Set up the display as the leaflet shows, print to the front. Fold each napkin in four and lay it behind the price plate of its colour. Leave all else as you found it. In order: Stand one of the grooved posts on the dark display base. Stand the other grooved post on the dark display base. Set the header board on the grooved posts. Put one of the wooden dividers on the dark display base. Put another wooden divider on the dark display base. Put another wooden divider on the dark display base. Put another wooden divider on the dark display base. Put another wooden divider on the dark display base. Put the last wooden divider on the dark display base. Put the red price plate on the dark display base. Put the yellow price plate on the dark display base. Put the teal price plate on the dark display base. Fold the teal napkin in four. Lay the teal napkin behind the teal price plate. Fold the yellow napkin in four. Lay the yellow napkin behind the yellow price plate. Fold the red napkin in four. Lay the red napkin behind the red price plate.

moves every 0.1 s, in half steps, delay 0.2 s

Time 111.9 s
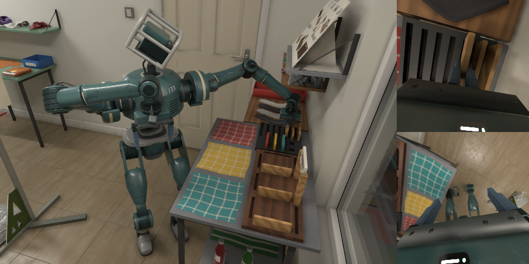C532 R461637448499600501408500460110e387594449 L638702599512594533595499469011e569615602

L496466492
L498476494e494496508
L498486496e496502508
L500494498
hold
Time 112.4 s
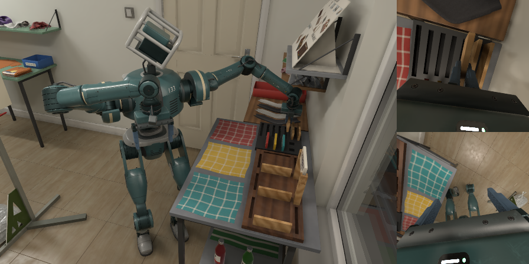C532 R461637448499600501408500460110e387594449 L637694597512593534595499469011e567612604

hold
hold
L494498490
L489496478
L480492459
L472492443
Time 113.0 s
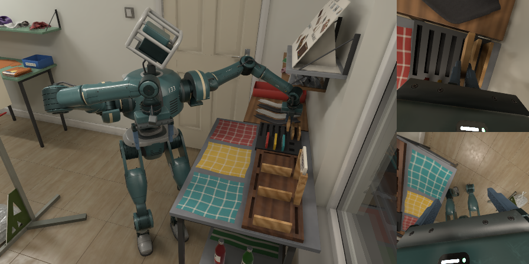C532 R461637448499600501408500460110e387594449 L637693596512594533595499470011e567612604

L467490431500502500500
L467492431500504502500
L471492437500510502500
L474496445500518500500
L478498457500526500500
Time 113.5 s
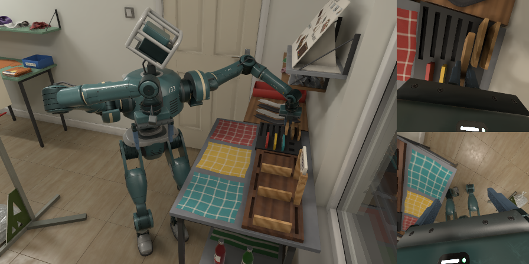C532 R461637448499600501408500460110e387594449 L630691581512593533595499468011e567611603

L481498465500534500500
L485500467500536500500
L485500467500538500500
L485500467500538500500
L483500467500536500500
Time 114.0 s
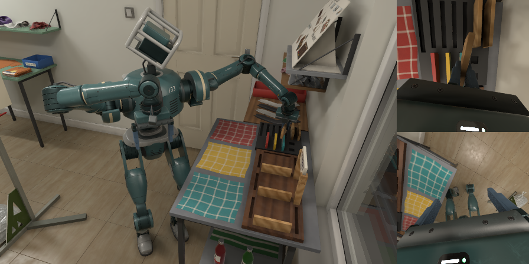C532 R461637448499600501408500460110e387594449 L624690569520593530584499446011e566610604

L483500467500536500500
L485500467500536500500
L485500467500536500500
L483502467500538500500e498506506
L483502469500538500500e498504504
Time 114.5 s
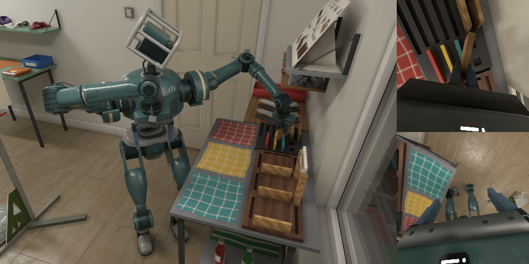C532 R461637448499600501408500460110e387594449 L620690561529593522562500421011e565608604

L485502471500538500500
L487504475500536500500
L489504476500536500500
L489506478500536500500
L489506478500538500500
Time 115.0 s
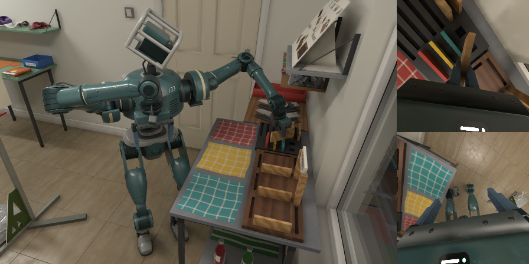C532 R461637448499600501408500460110e387594449 L616691553534593511531500405011e564608606

L487506477500538500500
L489506478500536500500
L489506478500536500500
L487506477500536500500
L489512480500534500500
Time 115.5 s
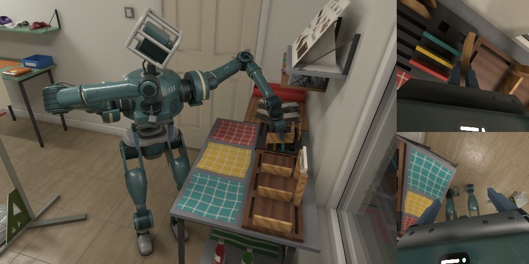C532 R461637448499600501408500460110e387594449 L613693547536593500498501400011e563607606

L491522482500528500500
L495540486500518500500
L498550488500510500500
L500546492500504500500
L500532496
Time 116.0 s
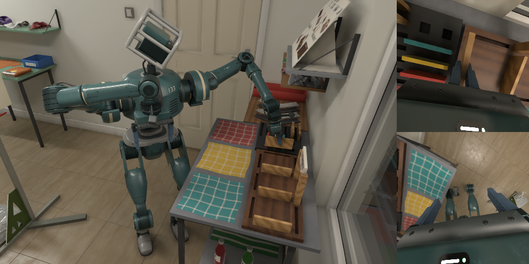C532 R461637448499600501408500460110e387594449 L611698541534594491471501404011e565608605

L500516498
L500504500
hold
hold
hold
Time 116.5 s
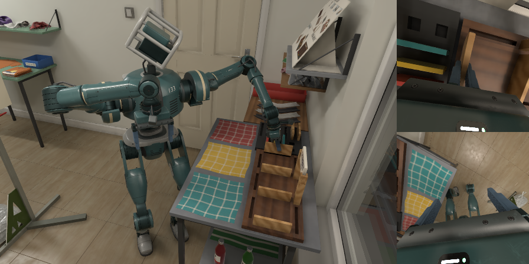C532 R461637448499600501408500460110e387594449 L611705540534594490469501405011e567612603

L500500500
L500504500
L500508500502502502500
L500510500
L500508498
L500508500
L500510500
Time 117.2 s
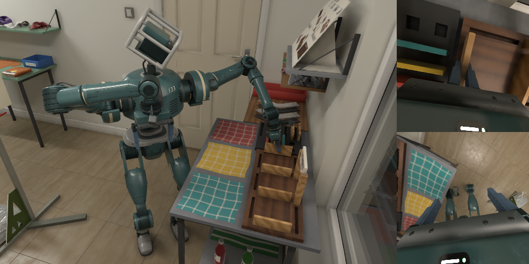C532 R461637448499600501408500460110e387594449 L611707540533594491469502405011e568612602

L500510500
L500510500
L500508500
L500508500
L500508500
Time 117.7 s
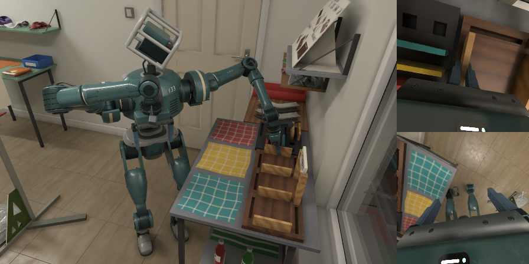C532 R461637448499600501408500460110e387594449 L611709540533594491469502405011e569614601

L500510500
L500510500
L500500500
hold
hold
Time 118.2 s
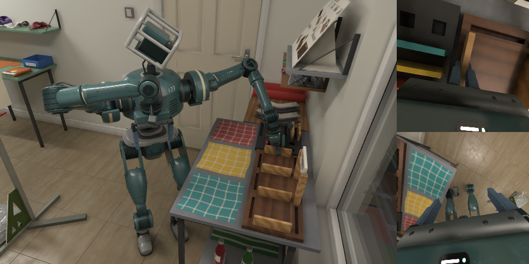C532 R461637448500600501408500460110e387594449 L611711540533594491469501405011e569614601

hold
hold
hold
L500500500500500500514
hold
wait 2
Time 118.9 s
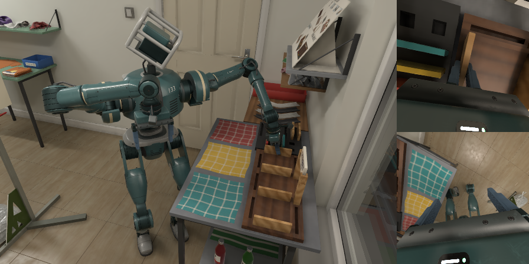C532 R461637448499600501408500460110e387594449 L611711540533594491469502405019e569614601

hold
hold
L498488500
L496474502
L496456504500498500500
L498444506500494500500
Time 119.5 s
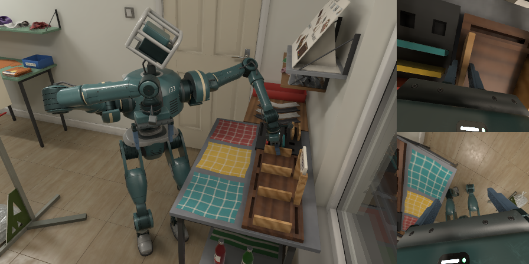C532 R461637448499600501408500460110e387594449 L611710540533594491469502405025e569614601

L504448510500486500500
L509462516500478500500
L515478523500470500500
L521490525500466500500
L523496527500464500500
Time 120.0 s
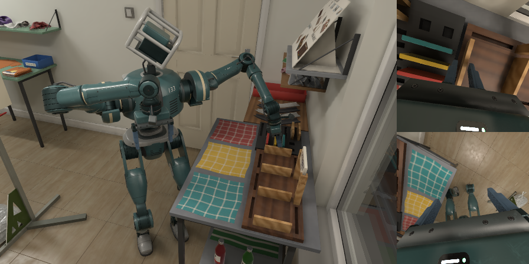C532 R461637448499600501408500460110e387594449 L611698543534594494478502403025e565608604

L521496527500464500500
L521496525500462500500
L521496525500462498500
L521496525500464498500
L523496527500464500500
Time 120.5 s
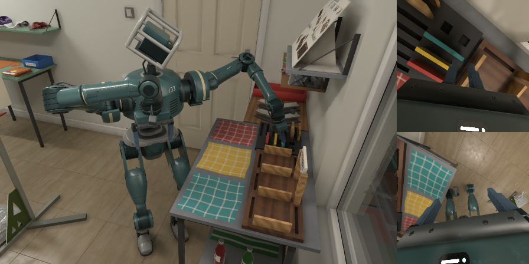C532 R461637448499600501408500460110e387594449 L617696549535594505510501401025e565608604

L521496527500464500500
L521496527500462500500
L521494527500462500500e504514500
L521496525498462500500
L523498527500464500500
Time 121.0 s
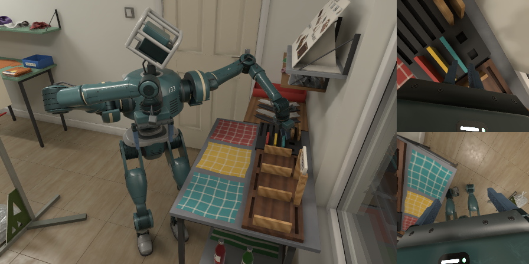C532 R461637448499600501408500460110e387594449 L622695556532593516543501410025e567610603

L525500529500464500500
L525500529500464500500
L527502529500462500500
L527502529500462500500
L527502529500464500500
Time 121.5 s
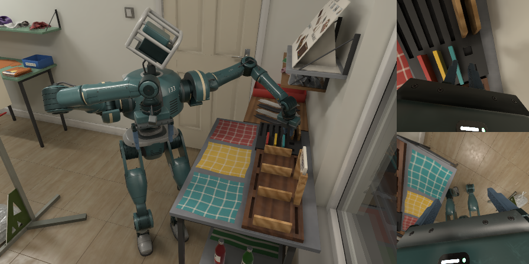C532 R461637448499600501408500460110e387594449 L628694564525593525571500429025e568613601

L527500529500464498500
L527502529500464500500
L528504537500468500500
L530508545500476500500
L530510555500484498500
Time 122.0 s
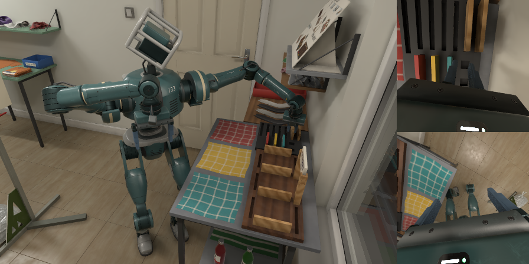C532 R461637448499600501408500460110e387594449 L636695572516593532590499457025e571618598

L528512557500492498500
L522510547
L515506533
L505504516500500500500
L502500506
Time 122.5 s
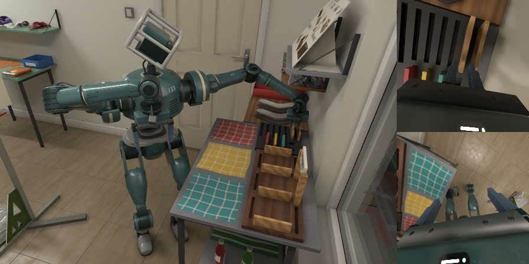C532 R461637448499600501408500460110e387594449 L643697585512593533595499470025e572620597

hold
hold
L502504502
L504510508
L507518518
L509524524
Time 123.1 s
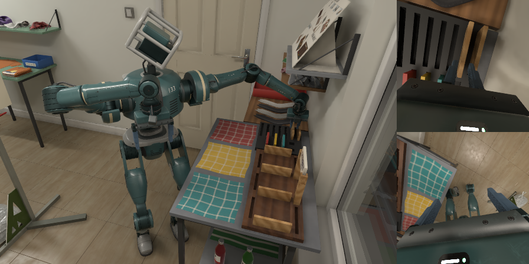C532 R461637448499600501408500460110e387594449 L644698587512593533595499470025e572620596

L509530526
L509534526
L509534522
L507534518
L504526512
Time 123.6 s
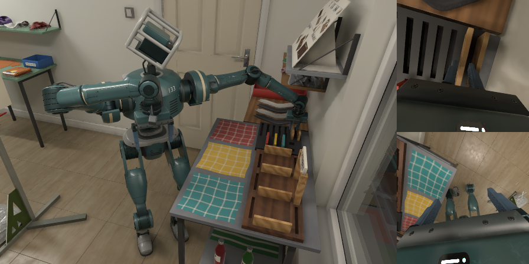C532 R461637448499600501408500460110e387594449 L646704593511593534595499470025e573623595

L504516508
hold
hold
hold
L500500500500500500475
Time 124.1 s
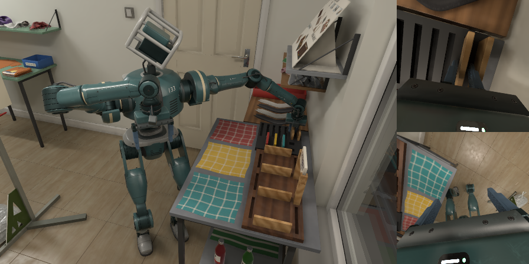C532 R461637448499600501408500460110e387594449 L647710596511594533595499470025e574627593

hold
hold
hold
hold
hold
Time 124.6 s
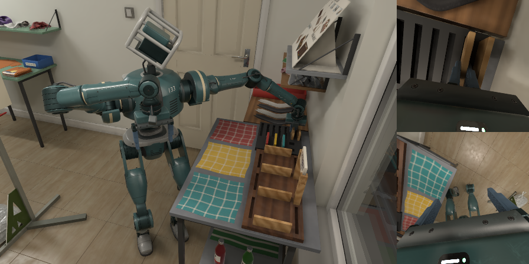C532 R461637448499600501408500460110e387594449 L647710596511594534595499469011e574627593

L500494500
L500488500
L500478500
L500470500
L500464498
L500462498
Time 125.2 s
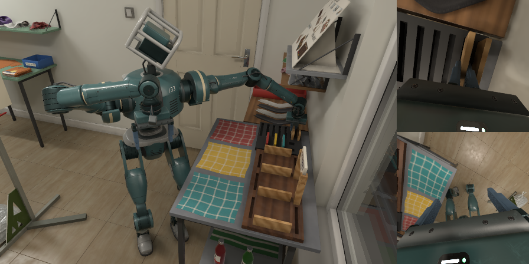C532 R461637448499600501408500460110e387594449 L647707596511594534595499469011e574625594

L496462494
L496462492
L496464490
L498468490
L498476492
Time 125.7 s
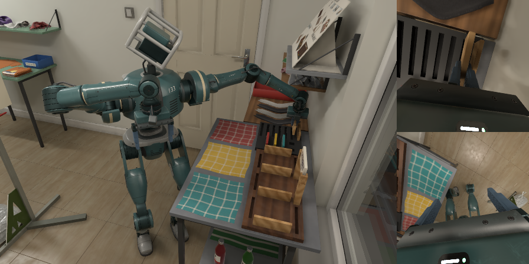C532 R461637448499600501408500460110e387594449 L646697595512593534595499470011e572620596

L498486496
L498492500
L500496500
hold
hold
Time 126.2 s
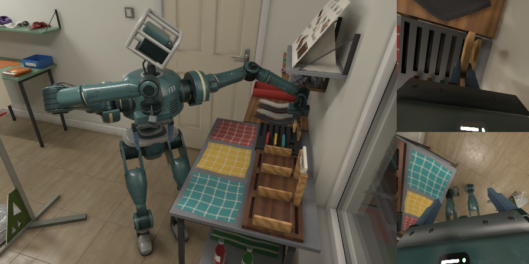C532 R461637448499600501408500460110e387594449 L646693594512593534595499470011e572618597

L492500492500496500500
L483498479500492500500
L468494463500484500500e496498508
L456492448500478500500
L448490440500474500500
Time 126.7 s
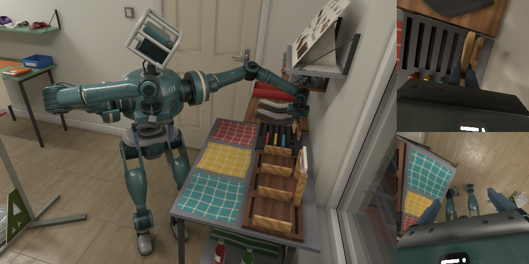C532 R461637448499600501408500460110e387594449 L643692591511593534596499474011e571618598

L447490438500472502500
L450492444500470502500
L458496454500466502500
L463498464500464502500
L467500471500462502500
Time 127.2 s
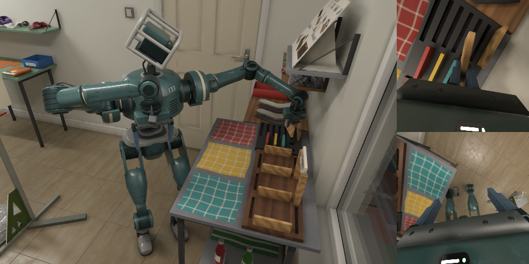C532 R461637448499600501408500460110e387594449 L631690576502594535600498498011e571617598

L469500473500460500500
L471500475500460500500
L471500475500462502500
L471498475498462502500
L471498475498460500500
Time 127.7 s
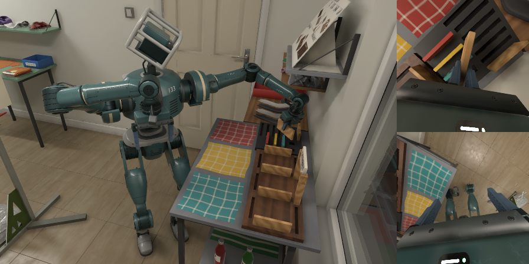C532 R461637448499600501408500460110e387594449 L622690568490594534594498533011e572619596

L471498475500460500500
L473500475500460500500
L473500473500460502500
L475500473500460502500
L479500475500462500500
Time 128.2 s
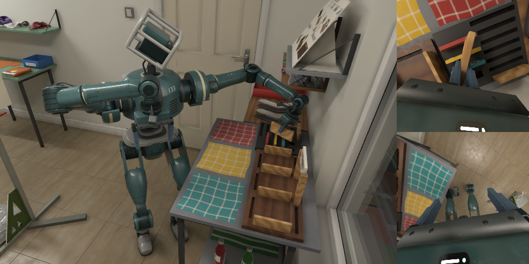C532 R461637448499600501408500460110e387594449 L615690561479594527576498564011e573620596

L483500475500462500500
L487498475500460500500
L491498474500460500500
L493498474500460500500
L493500476498462500500
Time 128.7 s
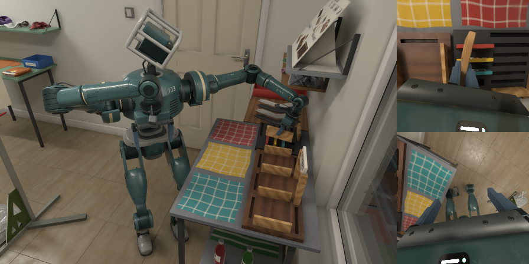C532 R461637448499600501408500460110e387594449 L610690555471594518549498587011e573621595

L491500476498462500500
L491498476500460500500
L493498476500460502500
L493500476500460502500
L493500476500460500500
